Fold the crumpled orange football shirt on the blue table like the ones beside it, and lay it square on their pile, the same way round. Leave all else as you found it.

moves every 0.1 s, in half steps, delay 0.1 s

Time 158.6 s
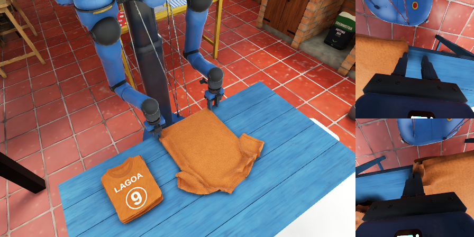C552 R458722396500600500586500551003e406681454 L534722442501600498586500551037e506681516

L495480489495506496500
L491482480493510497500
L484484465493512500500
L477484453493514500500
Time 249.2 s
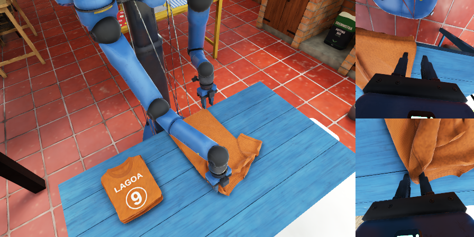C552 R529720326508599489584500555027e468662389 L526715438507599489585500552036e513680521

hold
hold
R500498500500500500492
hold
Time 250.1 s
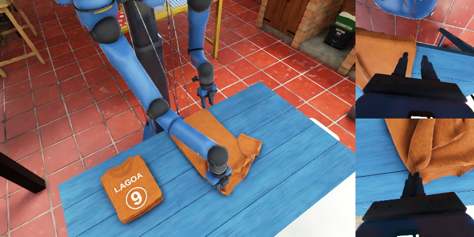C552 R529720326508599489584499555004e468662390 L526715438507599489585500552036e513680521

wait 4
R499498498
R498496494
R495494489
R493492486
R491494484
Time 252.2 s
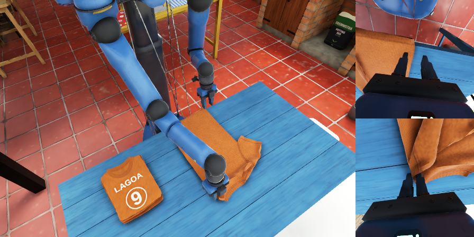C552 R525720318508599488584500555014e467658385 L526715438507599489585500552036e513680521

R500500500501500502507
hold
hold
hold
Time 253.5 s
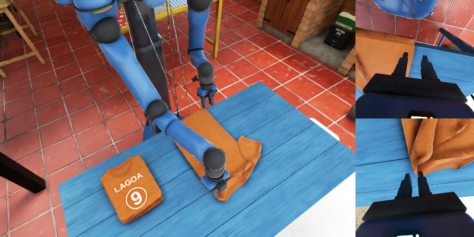C552 R525710318509599486584500554021e466660386 L526715438507599489585500552036e513680521

R503488512501508497500
R504488517501508497500
R506490523499508498500
R508490526499510498500
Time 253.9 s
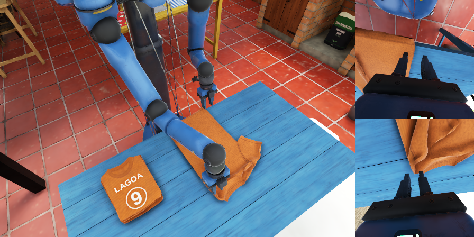C552 R525707320510598485587499550024e466661387 L526715438507599489585500552036e513680521

R509492530501510497500
R510492536502508499503
R513492540500508500500
R513492544499508498500
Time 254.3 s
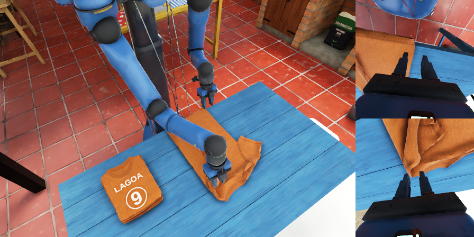C552 R527705327510598484590498544027e466664392 L526715438507599489585500552036e513680521

R514494549501508497500
R515494550501508497500
R516498555501508497500
R518498558501508497504
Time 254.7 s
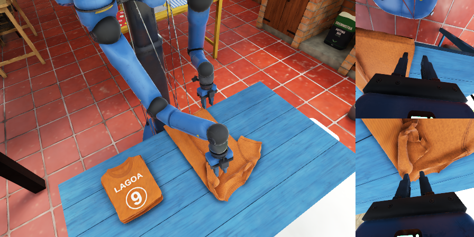C552 R531704339511598483593496537027e465668399 L526715438507599489585500552036e513680520

R520498561500508500500
R521498559500508500500
R510500536
R502500511
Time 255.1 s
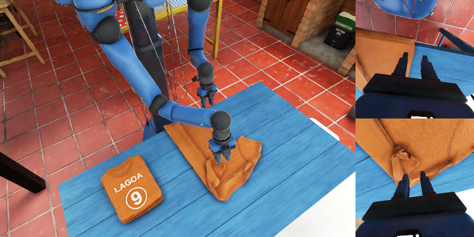C552 R535703351511598482595495532031e466670404 L526715438507599489585500552036e513680520

hold
hold
R500498500
hold
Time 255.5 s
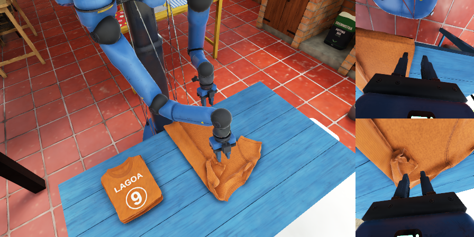C552 R535704352511598482595495532031e466670405 L526715438507599489585500552036e513680521

hold
hold
R500500500
R500500500502502499500
R497500502502514496500
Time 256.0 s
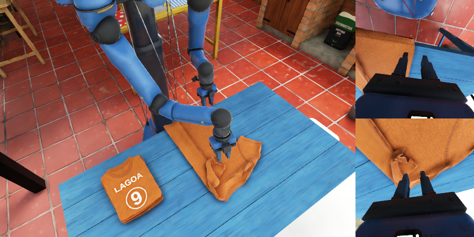C552 R535703352511598482595495532031e466670405 L526715438507599489585500552036e513680521

R492500503502526496497
R489502502503530498500
R491502504505530497500
R491502504504532495500
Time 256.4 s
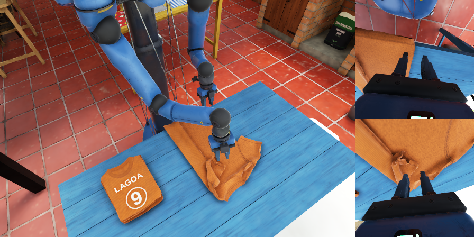C552 R534704353510598483598492516031e465671405 L526715438507599489585500552036e513680521

R492504503504532495500
R492504503505530497500
R494502502505530497500
R494504502504532495500
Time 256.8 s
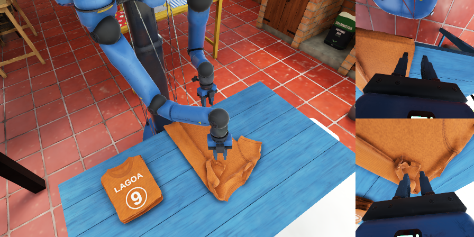C552 R532704353510598484599489492028e464672406 L526715438507599489585500552036e513680521

R494504502504532495497
R493506500504530495500
R494506502505530497500
R494506502505530497500
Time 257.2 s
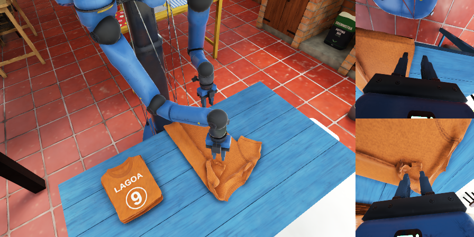C552 R531705354509598485594486468028e463672406 L526715438507599489585500552036e513680521

R494506502504530495500
R496508501504530495500
R497508502505530497500
R498508501505532497500
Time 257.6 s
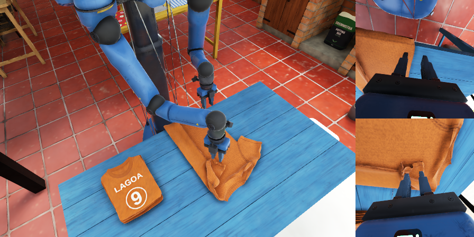C552 R530707354509599486583485446025e462673406 L526715438507599489585500552036e513680521

R497508499504532495497
R497508499504530495500
R498510501502528496500
R498512501502518499500
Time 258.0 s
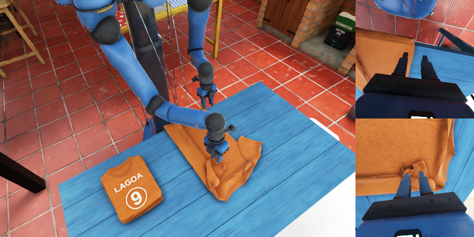C552 R529709354509599487567484428025e461673406 L526715438507599489585500552036e513680521

R498514501503506501500
R497518499504500502500
R499522498
R499524498503500501500
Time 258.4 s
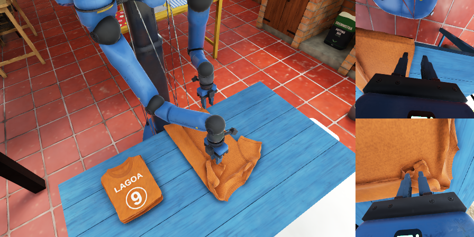C552 R529713354508599489561486422022e461673406 L526715438507599488585500552036e513680521

R498526501504500502500
R500528500
R502526499501500502500
R499516498
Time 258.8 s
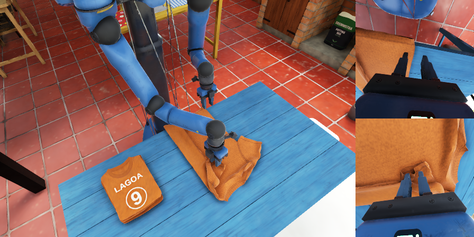C552 R529718354507599490561488422022e461673406 L526715438507599489585500552036e513680521

R499504498
hold
hold
R501500502502500499495
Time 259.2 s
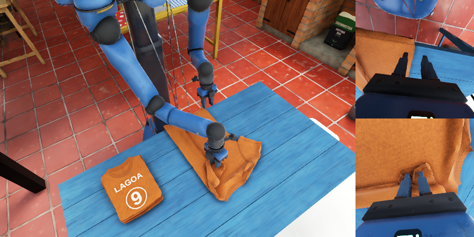C552 R529721354506599491561489422022e461673406 L526715438507599489585500552036e513680521

R499502503503498501490
hold
R500500500500500500486
R500500500
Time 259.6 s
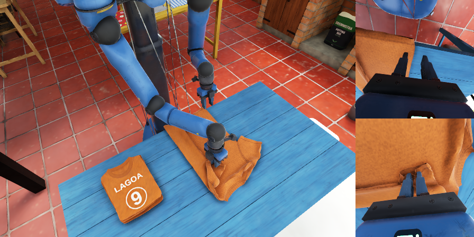C552 R529721354506599492562490422005e461673406 L526715438507599489585500552036e513680521

R498502501500500500495
hold
hold
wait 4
R504494499500502500500
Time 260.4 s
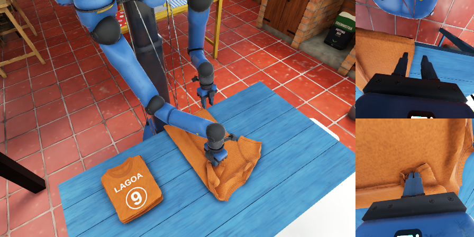C552 R528721354506600492562490422002e461673406 L526715438507599489585500552036e513680521

R508490497500504500500
R511486498500504500500
R512484497500504500500
R515484494500504500500
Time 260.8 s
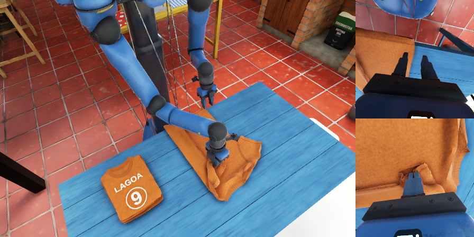C552 R530719354506600492560490420002e462672405 L526715438507599489585500552036e513680521

R515488494500504500500
R514494495500506500500
R514498495502508499500
R514498495501508497500
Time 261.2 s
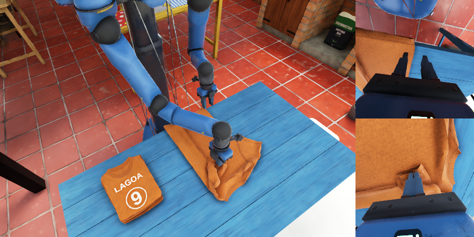C552 R533717352505600492556490418002e466670403 L526715438507599489585500552036e513680521

R512500497499508498500
R512500497500508500500
R512500497500508500500
R512500497502508499500
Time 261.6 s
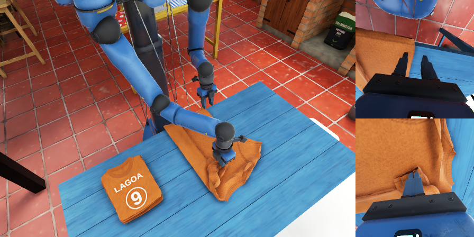C552 R537717351506599492550490414002e468668402 L526715438507599489585500552036e513680521

R511502495502506499500
R507500495500504500500
hold
hold
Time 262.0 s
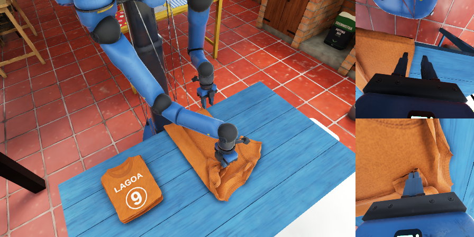C552 R538717351505600492548490413002e470666401 L526715438507599489585500552036e513680521

hold
R503506501499502498500
R504512499499504498500
R504514499500504500500
R506512498500504500500
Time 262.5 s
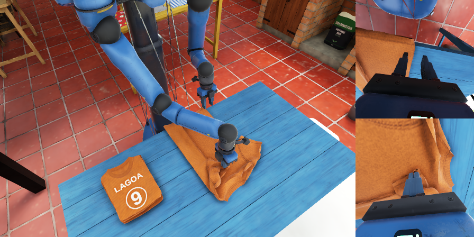C552 R539719351506599492546490412002e470666401 L526715438507599489585500552036e513680521

R504508499
R500506500499502498510
R500502500499502498505
R500500500500502500508
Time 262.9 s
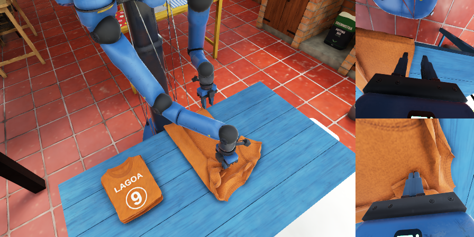C552 R539721350506599491544489411002e470666401 L526715438507599489585500552036e513680521

hold
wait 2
R500500500500500500497
hold
hold
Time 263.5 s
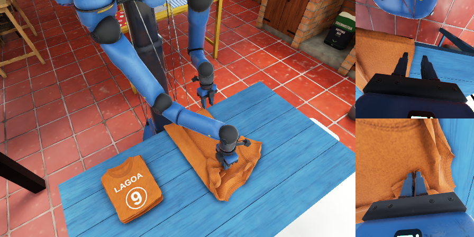C552 R540721350506599491544489411010e470666401 L526715438507599489585500552036e513680521

R500498500500500500509
hold
hold
hold
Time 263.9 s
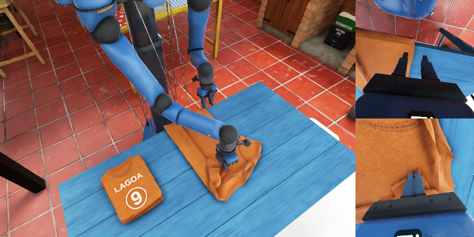C552 R540721350506599491544489411009e471666401 L526715438507599489585500552036e513680521

hold
R500500500500500500505
hold
hold
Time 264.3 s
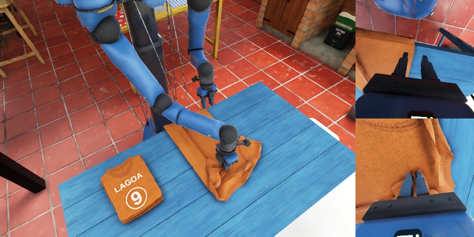C552 R540721350506599491544489411014e471666401 L526715438507599489585500552036e513680521

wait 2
R500496500497496499500
R500490500496494498500
R500482500496494498500
R502474499496492498500
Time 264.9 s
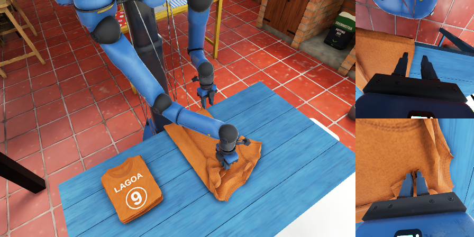C552 R540720350507599490546488412014e470667402 L526715438507599489585500552036e513680521

R503466498494492499500
R502464499496494501500
R503476501497496499500
hold
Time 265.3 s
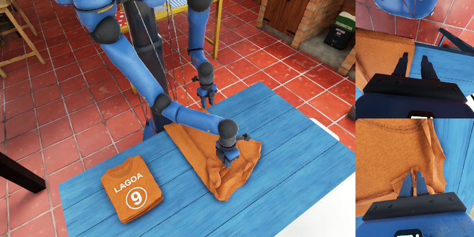C552 R540713350508599487550484415014e470667402 L526715438507599489585500552036e513680520

hold
hold
R507500495498486501500 L500502500
R513500491496472501503 L498504501501500502500
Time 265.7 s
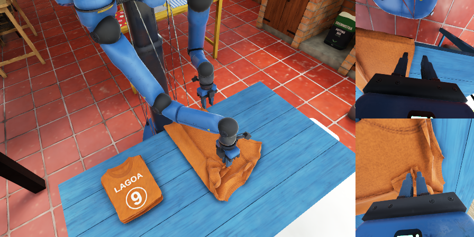C552 R540712350509599486552484416014e470667402 L526715438507599488585500552036e513680521

R515500490494466502500 L498504501
R515500490494466502496 L497504499501502504500
R515500490494466502500
R515500490494466502500 L500502500502500503497
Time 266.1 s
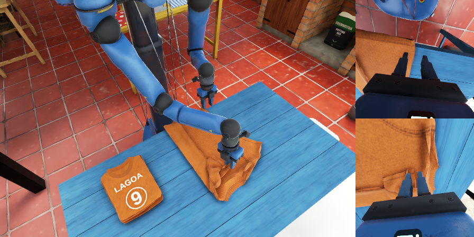C552 R544712348511598485572481433017e471665401 L525716438505599489586501551036e512680520

R517500489494468502500 L498504501
R515500490494468502500 L497504499499500503500
R516502491494468502500 L497504499501500504500
R516500491494468502500 L498504501
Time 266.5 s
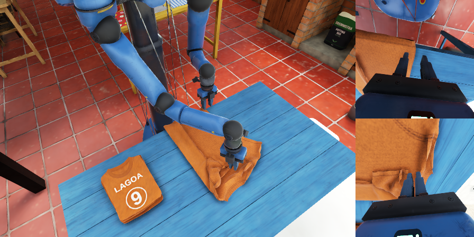C552 R547713345514598483587480454010e473664400 L525717438503599490586503552033e512680520

R516500491494466502500 L498504501502500503500
R515500490494466502503 L498504501
R515500490494468502500 L497504499502500503500
R515500490494468502497 L497504499501500504500
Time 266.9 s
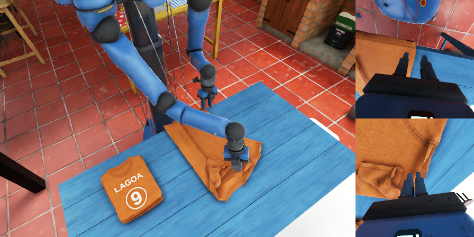C552 R551713343517597483596480479010e475662398 L525718438500600491586504552033e511680519

R515500490493466500500 L498502501
R515500490494466502493 L498504501501500502497
R516500491494468502500 L498504501502500503497
R516500491494468502495 L498504501502500503500
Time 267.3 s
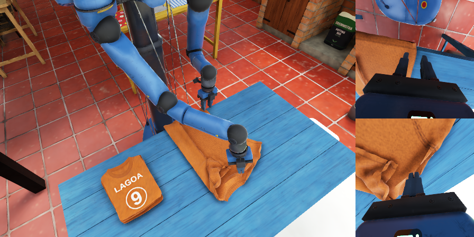C552 R554713341520596483598481505002e477659397 L524718438498600492585506552033e511680519

R516500491494468502500 L498504501501500504500
R515500490494468502500 L497504499
R515500490493466500500 L497504499502500503500
R514500493494470502500 L497502502
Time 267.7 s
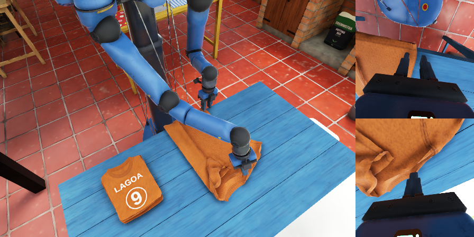C552 R558713339523596483594483530000e479656395 L524719438495600493585508552030e510680518

R509500496496482501500 L498500501
hold
R498500501
R498500501500500500500 L500500500
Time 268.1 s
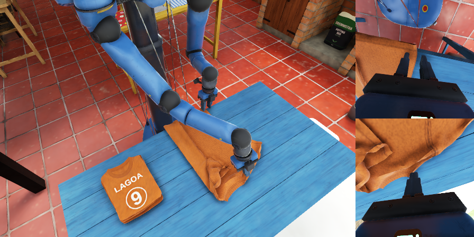C552 R560713338524596484590484541000e480655394 L524720438495600494585508552030e510681518

hold
R502506499 L500502500
R502514499 L502506499
R500518500 L502508499499502503500
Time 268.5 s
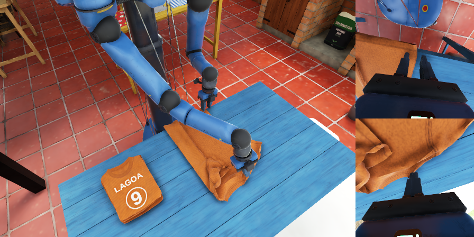C552 R560715338524596484590484541000e480655394 L524720438495600494585508552030e510681518

R499518498 L499508498
R501516497 L499506498500500500500
R500516500 L502506499
R500518500 L502506499
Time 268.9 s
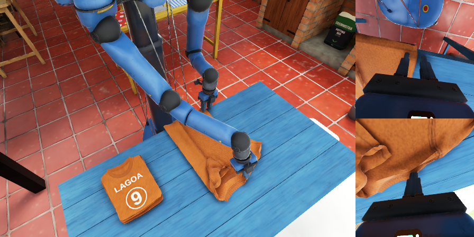C552 R560719338524596484590484541000e480654393 L524722438494600494585509551030e510681517

R500516500 L502506499
R500510500 L500504500
hold
hold
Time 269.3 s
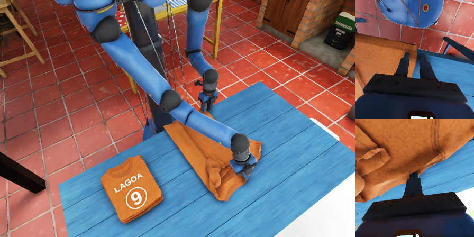C552 R560722338524596484590484541000e481653393 L524723437494600493585509551030e510681517

hold
R500500500 L500500500
L500502500
R502502499
hold
L500502500
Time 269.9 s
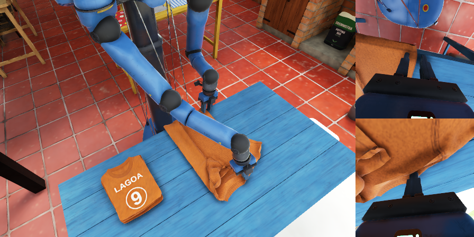C552 R560722338524596484590484541000e481653393 L524723437494600493585509551030e510681518

R500500500
R500502500 L500502500
R500502500
R500502500
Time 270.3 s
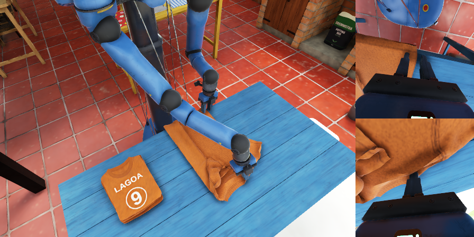C552 R560722337524596484590484541000e481653393 L524724437494600493585509551030e510680518

hold
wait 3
R500500500 L498500501
R500502500 L498502501
hold
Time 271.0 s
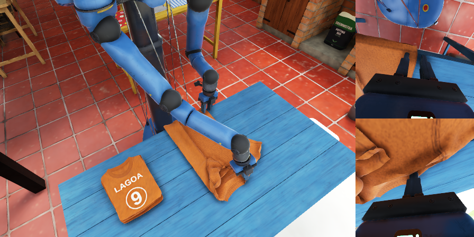C552 R560723337524596484590484541000e481653393 L524724437494600493585509551030e510680518

hold
R502502499 L499502498
hold
hold
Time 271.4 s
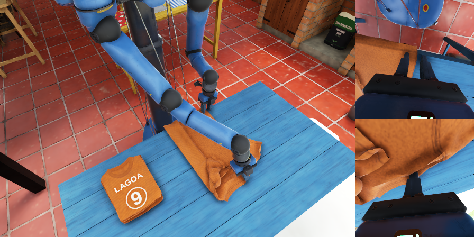C552 R560723337524596484590484541000e482652392 L524724437494600494586509551030e510680518

hold
R500504500 L499502498501500502495
hold
L498502497498500501490
L495502496
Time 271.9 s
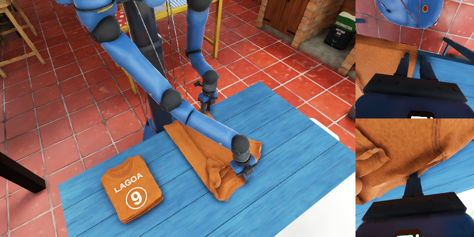C552 R560723337524596484590484541000e482652392 L524724437493600494586508551026e510681517

L495500496500500500492
hold
L498502497500500500497
L496502498
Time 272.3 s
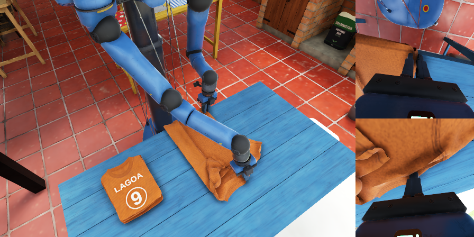C552 R560723337524596484590484541000e482652392 L523724437494600494586509551011e510681517

L496500498498500501496
L496502498
L498502497500500500495
L498502497
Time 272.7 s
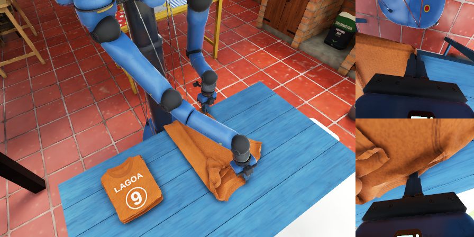C552 R560723337524596484590484541000e482652392 L522724436493600493585509551004e511681517

hold
L499504498
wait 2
R501504497 L500502500
R502504496
